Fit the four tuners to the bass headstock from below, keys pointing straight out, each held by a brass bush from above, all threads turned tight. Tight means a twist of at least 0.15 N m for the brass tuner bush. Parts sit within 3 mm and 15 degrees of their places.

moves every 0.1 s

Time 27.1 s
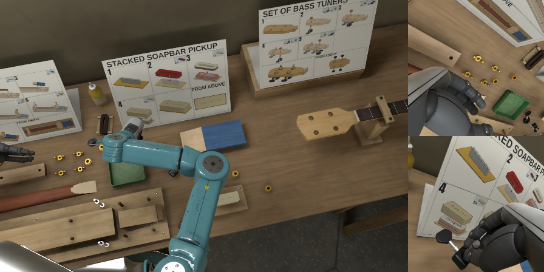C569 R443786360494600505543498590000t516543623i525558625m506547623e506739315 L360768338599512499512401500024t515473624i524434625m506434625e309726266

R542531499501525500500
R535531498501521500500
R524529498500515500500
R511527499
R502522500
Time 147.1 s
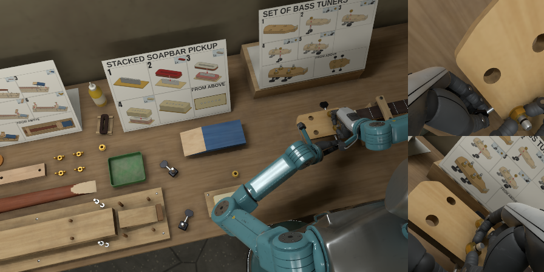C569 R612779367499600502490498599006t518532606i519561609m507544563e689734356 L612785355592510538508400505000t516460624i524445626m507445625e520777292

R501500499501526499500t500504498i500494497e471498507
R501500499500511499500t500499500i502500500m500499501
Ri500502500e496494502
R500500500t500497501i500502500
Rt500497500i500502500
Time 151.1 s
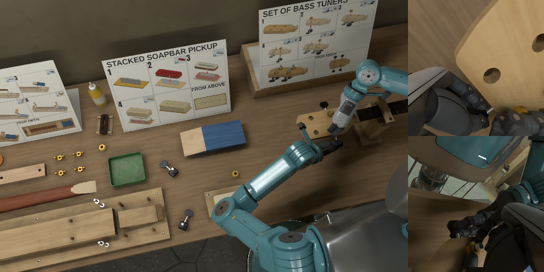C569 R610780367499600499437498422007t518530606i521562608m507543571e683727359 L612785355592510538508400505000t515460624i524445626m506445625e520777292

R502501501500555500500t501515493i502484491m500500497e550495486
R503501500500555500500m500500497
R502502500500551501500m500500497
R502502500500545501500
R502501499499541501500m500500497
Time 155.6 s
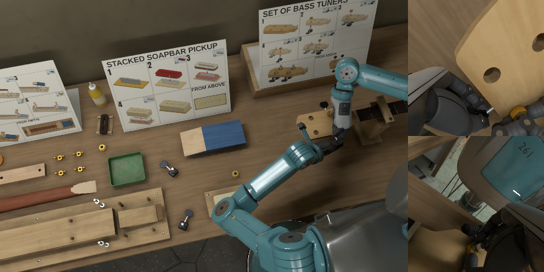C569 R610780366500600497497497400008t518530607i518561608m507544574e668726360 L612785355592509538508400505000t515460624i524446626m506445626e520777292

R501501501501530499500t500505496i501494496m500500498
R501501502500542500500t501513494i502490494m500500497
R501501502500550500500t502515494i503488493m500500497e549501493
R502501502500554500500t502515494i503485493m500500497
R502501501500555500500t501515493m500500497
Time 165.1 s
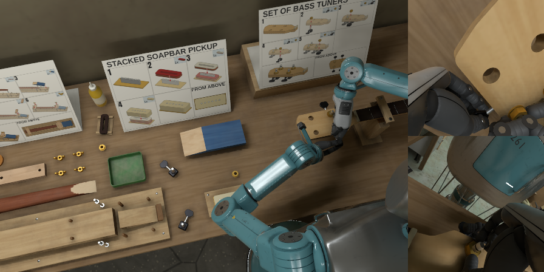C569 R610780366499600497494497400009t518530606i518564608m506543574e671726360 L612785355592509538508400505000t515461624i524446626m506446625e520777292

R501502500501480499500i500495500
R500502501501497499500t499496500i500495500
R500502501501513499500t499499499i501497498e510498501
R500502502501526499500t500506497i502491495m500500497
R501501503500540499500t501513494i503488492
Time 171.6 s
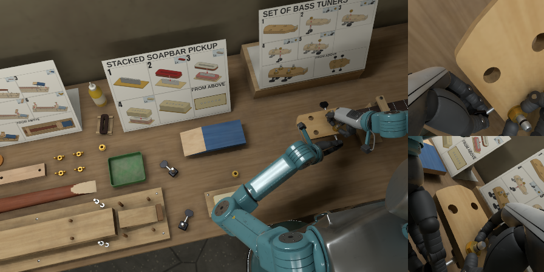C569 R611780367499600501440499580008t518530607i518563608m507544564e702726353 L612785355592510538508400505000t515461624i523446625m506446625e520777292

R500502500501554500500e455516515
R500502500501549500500
R500502500501542499500t501513494i502486493
R500502500500528499500t501506497i501494497
R500501500t501500500i501500500
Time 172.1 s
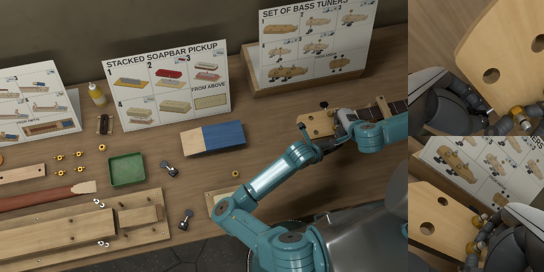C569 R611780367499600502505498600009t517530607i518563608m507545562e682733358 L612785355592509538508400505000t515461624i523446625m506446625e520777292

Rt500499500i500501500
Rt501497500i500502500
R500501501500500499500t500497500i499503500
Rt500496500i500504500
R500500500500499500500t500496500i500504500
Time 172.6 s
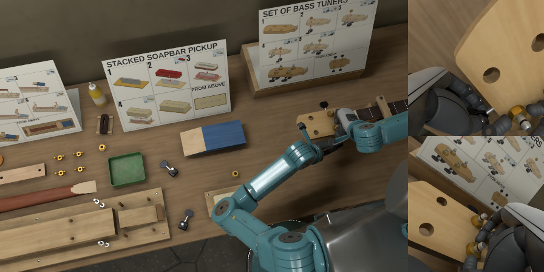C569 R612780367500600502506498600014t518526606i518566608m507545562e681733358 L612785355592509538508400505000t515461624i523446625m506446625e520777292

R500500500500487500500i500504500e513493499
R500499501500471500500i499503500
R500499501500456500500t499500500
R497500500500446500500i500501500m500499512e548485486
R495501501500444500500t500502500
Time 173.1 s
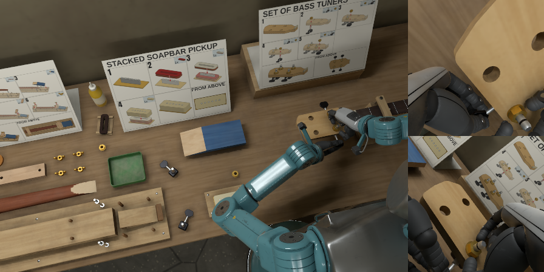C569 R611780367500600502442498581017t517524606i517568608m507543568e697728354 L612785355592509538508400505000t515461624i523446625m506446625e520777292

R498500501499447500500t500502500i500499500e531480488 Lt499486495i498510496
R501500500499452501500m499500502
R500499501499457501500t500501500m499500502e507481498
R498499502500461501500m500500501
R498499502500462501500
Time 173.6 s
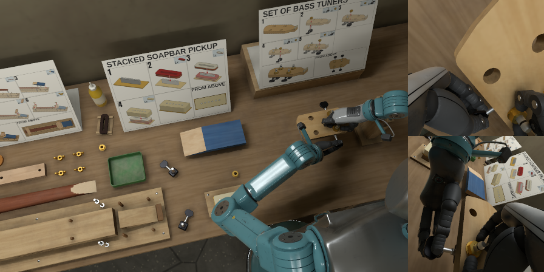C569 R611780367499600501401499514014t517526606i517568608m506543575e705719352 L612785355592509538508400505000t514461624i523446625m506446625e520777292

R499499501500462501500
R499499500500460501500e484522506
R498500499500456500500
R499501499500449500500
R498501499500447500500t501505500i501495500
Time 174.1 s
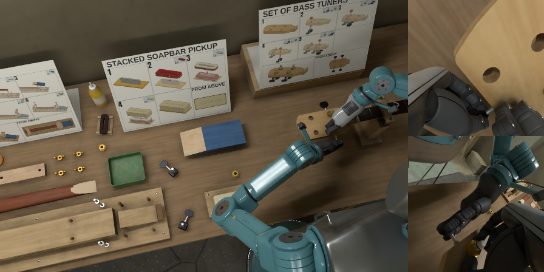C569 R611780367498600499422498437014t517527606i517567608m506544575e694727356 L613785355592510538508400505000t514461624i523446625m506446625e520777292

R498502499500451500500
R499502499500465500500t500504500
Rt500502500i500495500
R501502500501502499500t499502498i500495498m500500499
R501502501501517499500t500508496i502490495m500500497
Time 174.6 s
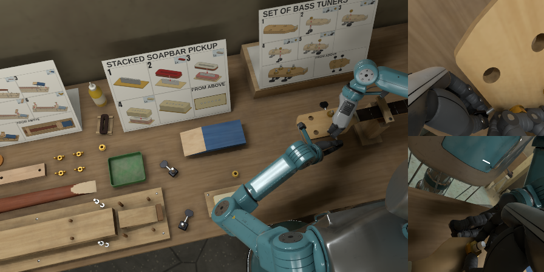C569 R610780367498600498448497415009t517529606i518563608m507544574e682729359 L612785355592509538508400505000t514461624i523446625m506446625e520777292

R501502501500530499500t501514493i503486492e529497494
R502502501500543499500i503486492m500500497
R502502501500550499500t503516493i503484492m500500497
R502502501500550500500m500500497
R502502500500547500500m500500497
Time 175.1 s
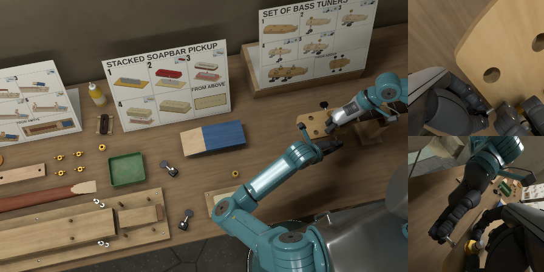C569 R610780368498600500403498477007t515531606i525562608m507544569e699727354 L612785355592509538508400505000t514461624i523446625m506446625e520777292

R502502499500543500500
R501503497500541500500t506516492i495485491m500500497
R501503497500540500500e509514493
R501503497500539501500
R500502498500534501500t504509496i497487493m500500499
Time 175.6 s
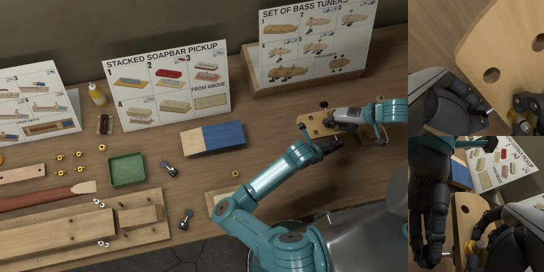C569 R611780368499600501412498547007t515531607i524562608m507544566e706728350 L613785355592510538508400505000t514461624i523446625m506446625e520777292

R499501499500519501500t500501499i500498499m500500501
Rt499499500i501500500
Rt499498500i502501500
Rt500497501i502502500
Rt500496501i502503500
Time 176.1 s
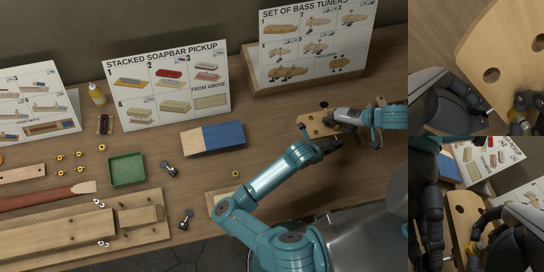C569 R611780368498600501417498556009t514529607i526563608m507544567e705730350 L612785355592509538508400505000t514461624i523446625m506446625e520777292

Rt501495501i497506500m500500503
Rt502495500i497506500 Lt501486495i499509496
R500500499501495500500i497503500
R500500499500482500500t502497500
R500500500500470500500t502499500i498499500m500500505
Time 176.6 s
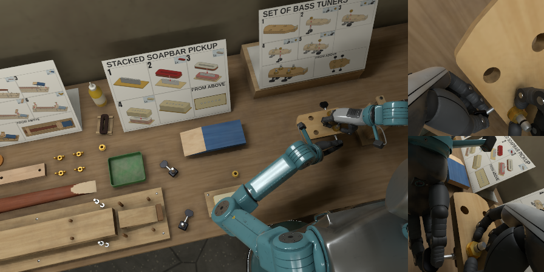C569 R611780367498600500409498541017t516524606i523568608m507544570e706729350 L612785355592509538508400505000t515461624i524446625m506446625e520777292

R499499501500463500500t501502500i494498499m500500504
R499499501500459500500t501506499i496495498m500500501
R499499500500457501500t501509498i498493497m500500497
R499500500500455501500t501500500i499501500m500500501
R498500499500453501500t500497501
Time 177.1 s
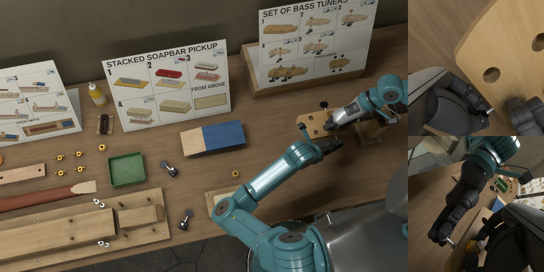C569 R611780368498600499406498466010t518529606i518565607m507543572e701728353 L613785355592510538508400505000t515461624i524446625m506446625e520777292

R498500499500451500500i499502502e463504514
R499501499500454500500t500504498i501493498m500500499
R499502499500461500500t500512496i502487495m500500497
R500502499500475500500t500502500i500498500m500500501
R501502500501491500500m500500502
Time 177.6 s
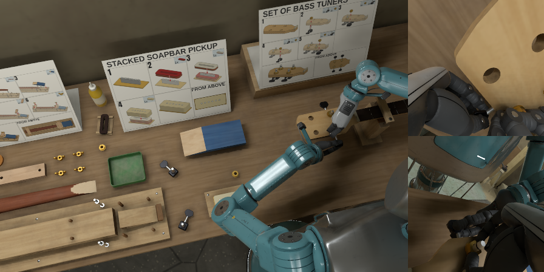C569 R610780367498600497445497416007t518531605i518562606m507543573e683730358 L612785355592509538508400505000t515461624i524446625m506446625e520777292

R501502500501508500500t501505499i501495499m499500500
R501502501500521499500t501511496i502489495m500500497e520498495
R501502501500524499500t502513494i503487493 L500500500
R501502500500521500500t502514494i503485493m500500497
R501502500500524500500m500500497
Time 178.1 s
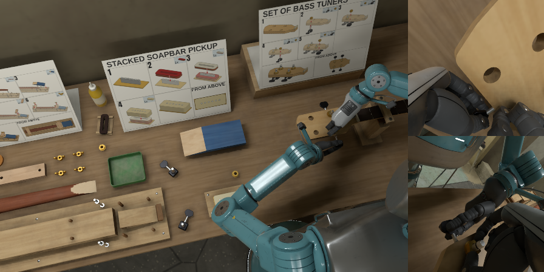C569 R610780367498600498421498438006t519532606i522561607m506543570e691729356 L613785355592509538508400505000t515461624i524446625m506446625e520777292

R501502500500531500500t501513494i501486493
R501502499500526500500t500506497i498493496m501500500
R501501499500513500500t500500499i498500499m500500502e511495497
Rt500499500i498502500
Rt500497500i499502500
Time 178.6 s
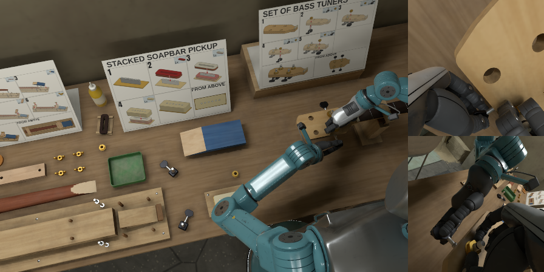C569 R610780367498600499407498463007t518531605i521562607m506543570e698728354 L612785355592509538508400505000t515461624i524446625m506446625e520777292

Rt500497500i499503500
Rt500496501i499504500
Rt500497500
Ri500503500m500500501
R500499500500496501500i500501500 Lt501486495i497509497m500507496
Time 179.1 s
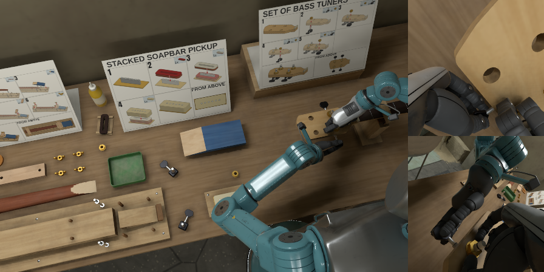C569 R610780367498600499407498462013t518527606i520567607m506543571e699728354 L613785355592509538508400505000t515461624i524446625m506446625e520777292

R500499500499483501500i499500500m500500501
R499499500499470502500t499500501m500500502
R499500500498459503500i498500501m500500502
R499500499497454503500m500500502e455502511
R499500499497451502500
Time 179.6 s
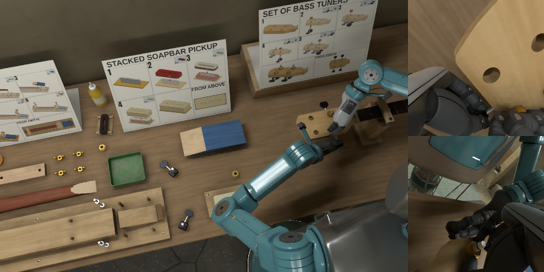C569 R610780367496600493449492414013t517527606i518567608m506543574e685731358 L612785355592509538508400505000t515461624i523446626m507446625e520777292

R499501499497452501500t500504500i500496500
R499503499497458500500t500505500i500495500
R500504499498467500500i500495500
R500504499499482500500t500500501i501495500
Rt498503498i501494497
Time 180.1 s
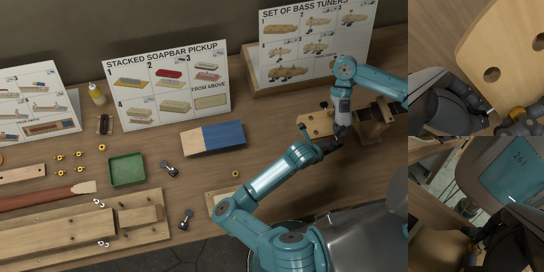C569 R611780366499599488503488401008t520530606i518563609m506543574e664730359 L613785355592510538508400505000t515461624i523446626m507446625e520777292

Rt498512494i503487492m500500497
R499504500500502499500t499520489i504480486
R499504500500506499500t499521489m500500497
R499504500499511499500t500522488i504478486m500500497e508500501
R499504500499515499500t500522488m500500497
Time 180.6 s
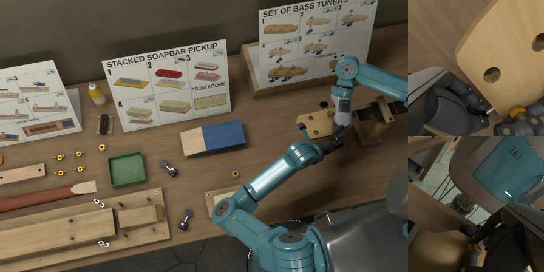C569 R610780366498599488492488401007t519531606i519562608m506543570e666730359 L612785355592509538508400504000t515461624i523446626m507446625e520777292

R499504500500518499500m500500497
R499504500500520500500m500500497
R499504500499520500500
R499504501499520500500m500500497
R498504501500520500500
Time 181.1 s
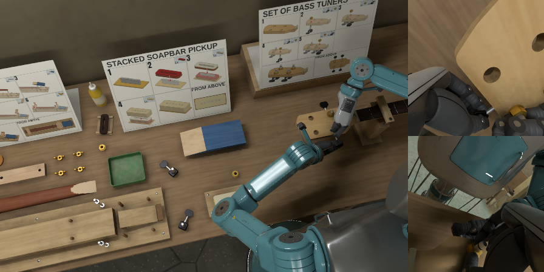C569 R611780366494599489459488409007t518531606i518563608m506543565e677731359 L612785355592509538508400504000t515461624i523446626m507446625e520777292

R498504501500520499500e522501496
R498504501499520500500m500501498e522500496
R498504501499520500500
R498504501500521500500
R498504501500521500500
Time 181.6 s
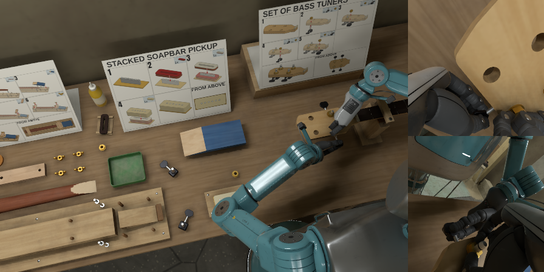C569 R611780367491599492431488429008t518531606i518563608m506544563e689731357 L613785355592509538508400504000t515461624i523446626m507446625e520777292

R498504501499520500500
R498504501499520500500
R498504501500520500500
R499504501500521500500
R499504501499521500500e517496493
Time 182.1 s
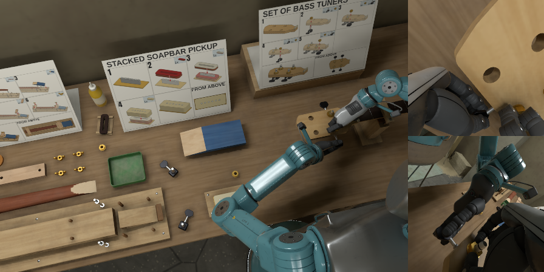C569 R611780367489599495410488457008t518531606i518563608m506544563e699731353 L612785355592509538508400504000t515461624i523446626m507446625e520777292

R499504501499521500500e516495493
R499504501499521501500e515495493
R499504502500521501500
R499504502500522500500
R499504502500523500500
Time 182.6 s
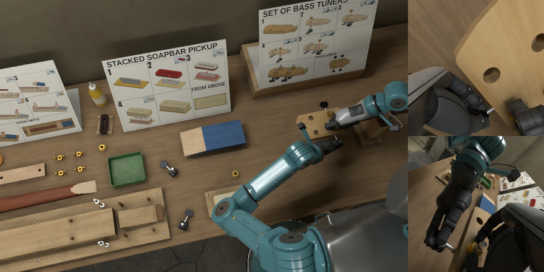C569 R611780367489599500401489493008t518531606i518562608m506544563e707727350 L612785355592509538508400504000t515461624i523446626m507446625e520777292

R499504502499523501500
R499504502499522501500
R499504502500522500500
R500504502500522500500
R500504502500522501500
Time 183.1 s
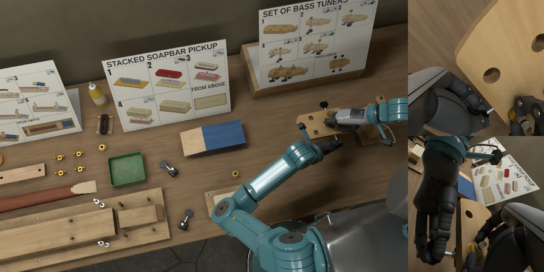C569 R611780367489599504406489531008t518531606i518563608m506544563e710727348 L612785355592509538508400504000t515461624i523446626m507446625e520777292

R500504502500522501500
R500504502499521501500 Li499508497
R500504502499520501500
R500504502500517501500t502515492i502485492
R500503503t501504499i501496499
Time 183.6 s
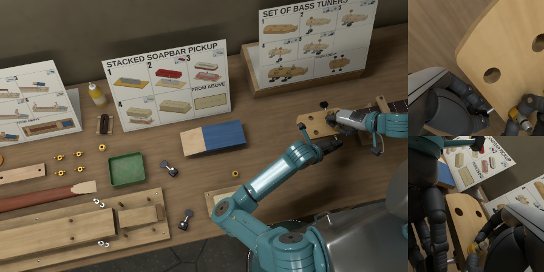C569 R611780367491599508421488560008t516531606i518563608m506544563e708732348 L612785355592509538508400504000t516461624i524446626m507446625e520777292

R500502503t501499500i501500500
Rt501498500i501501500
R500502502t500497501i500503500
R500502501500501501500t499497501i499503500
Rt498496501i499504500
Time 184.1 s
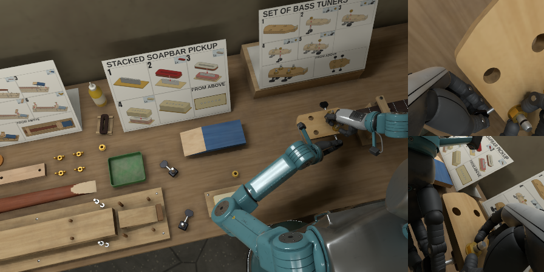C569 R611780367491599508422488561011t518529606i518565608m506544563e708732348 L612785355592509538508400505000t516461624i524446626m507446625e520777292

Rt498495501
R501502500500496500500
R501501500500484500500t499496501
R500501500499472500500t499496501e508480500
R500501500499466500500
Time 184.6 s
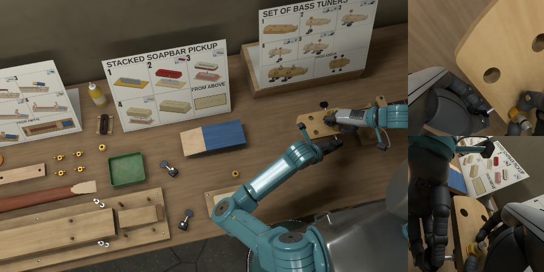C569 R611780367490599504408489537016t517525606i518568608m506544563e709728348 L612785355592509538508400504000t516461624i524446626m507446625e520777292

R500501501500466500500
R500501502500466501500
R499501502499465501500
R499501501499463501500i500498499m500499508
R499502500500463501500t500503501i500494500m500499511
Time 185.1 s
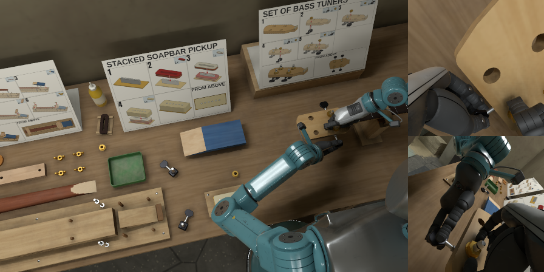C569 R611780367490599497404490474016t517524606i518567608m506543567e704726351 L612785355592509538508400505000t515461624i524446626m507446625e520777292

R499503499500466501500t501504501i500494500
R499504499500477500500i501495500
R499504500499490500500t501503500i500500499
Rt500503500
Rt500503500
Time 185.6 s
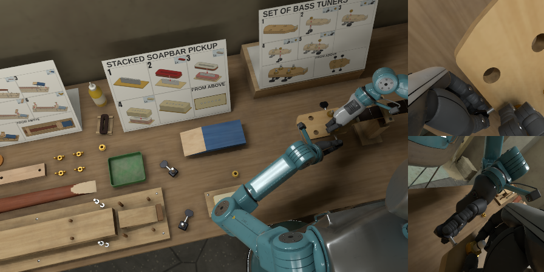C569 R610780367491599494415489448009t518530605i518564608m506543574e697729354 L612785355592509538508400505000t515461624i524446626m507446625e520777292

R500503499t500504501
Rt500505499i501494498m500500499
Rt501513495i503486493m500500497
Rt502521489i504479487
Rm500500497
Rt503523488i504479487m500500497
Rm500500497
Rm500500497
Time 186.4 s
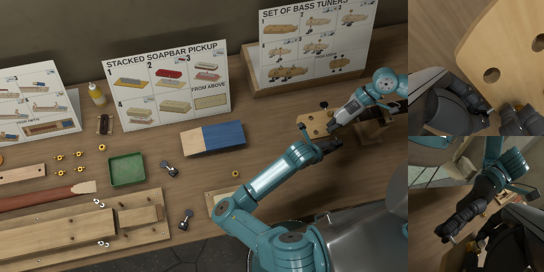C569 R610780367491599495415489448007t518530606i518562608m506544569e697729354 L612785355592509538508400505000t515461624i524446626m507446625e520777292

Rm500500497
hold
Rm500500497
Lt501485495i498507497
hold
Rm500501498
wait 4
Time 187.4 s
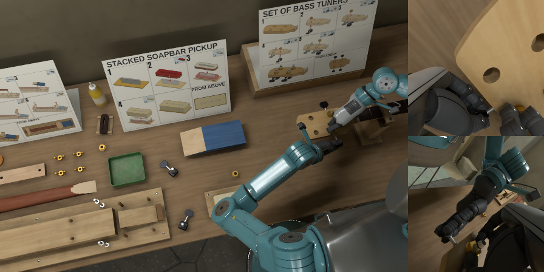C569 R610780367491599495415489448008t518531606i518562608m507545563e697729354 L612785355592509538508400504000t516461624i524446625m507446625e520777292

R499504499500506500500
R499504499500512500500
R500504499500516500500
R499504499500517500500
R499504499499517501500
